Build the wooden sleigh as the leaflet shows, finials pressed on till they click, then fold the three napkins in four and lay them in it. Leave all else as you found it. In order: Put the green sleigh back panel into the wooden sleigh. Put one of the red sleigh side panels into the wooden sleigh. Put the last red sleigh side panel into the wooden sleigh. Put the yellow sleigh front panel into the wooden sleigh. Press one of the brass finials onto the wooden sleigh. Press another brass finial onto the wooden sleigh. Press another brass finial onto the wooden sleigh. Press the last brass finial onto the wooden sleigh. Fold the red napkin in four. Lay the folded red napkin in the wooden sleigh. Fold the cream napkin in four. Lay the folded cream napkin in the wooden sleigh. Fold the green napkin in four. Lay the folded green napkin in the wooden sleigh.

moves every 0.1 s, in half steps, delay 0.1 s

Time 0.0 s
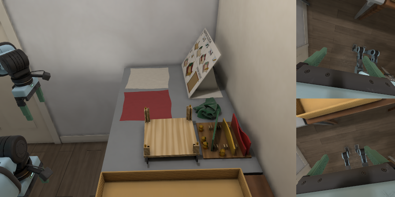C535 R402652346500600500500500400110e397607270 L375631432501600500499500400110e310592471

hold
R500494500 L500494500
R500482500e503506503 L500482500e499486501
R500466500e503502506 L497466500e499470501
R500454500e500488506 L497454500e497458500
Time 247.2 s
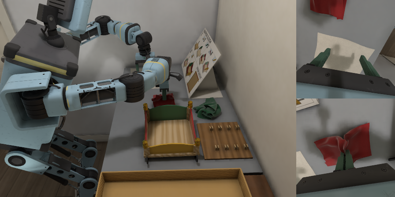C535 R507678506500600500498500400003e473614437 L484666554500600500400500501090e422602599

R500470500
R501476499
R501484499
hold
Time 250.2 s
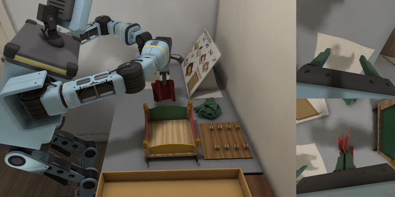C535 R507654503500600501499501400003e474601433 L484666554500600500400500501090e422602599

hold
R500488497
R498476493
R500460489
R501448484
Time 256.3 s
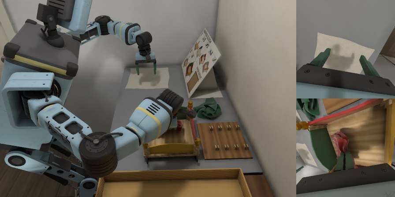C535 R509665435500589545499545411003e454616355 L484666554500600500400500501090e422602599

R500522480e486506486
R500522483503502500500
R500524483504502501500
R500522483506500500500
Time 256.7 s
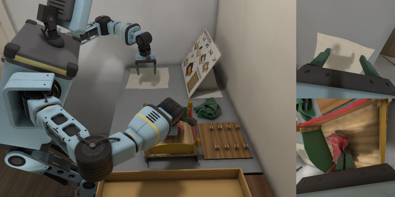C535 R509670431501588548498548412003e452617352 L484666554500600500400500501090e422602599

R498522482
R500516486503500500500
R500510492
R500506497
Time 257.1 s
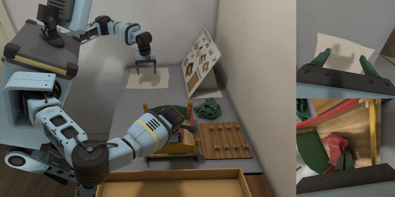C535 R509674428501587550498550413003e450619351 L484666554500600500400500501090e422602599

hold
hold
hold
R500500500500500500521
hold
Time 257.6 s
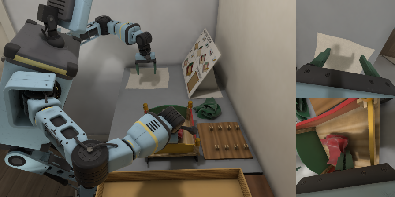C535 R509674428501587550498550413004e450619351 L484666554500600500400500501090e422602599

hold
hold
R500496497
R500488494
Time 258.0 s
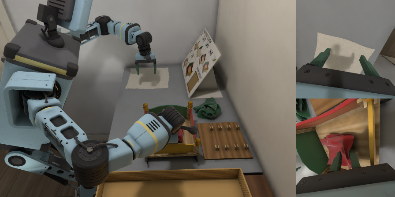C535 R509674428501587550498550413024e450619350 L484666554500600500400500501090e422602599

R500476486
R500464480
R500456477499500499504
R498452482494500500500
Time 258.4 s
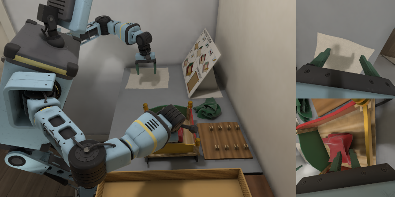C535 R509668425501587550498550413024e448616348 L484666554500600500400500501090e422602599

R497450492486500500509
R497450503477498500500 L500500500
R494452511473498502506
R495454517470500502500
